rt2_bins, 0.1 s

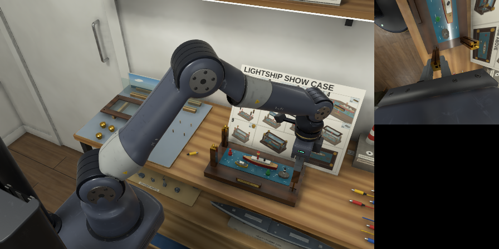R 422 -421 154, 0 0 -100, 100 2 0, 20. Base. Camera -265 -458 877, 65 39 -66, 47 -88 -6

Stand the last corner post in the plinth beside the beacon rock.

0 127 128 119 128 128 128 255 128 128 128
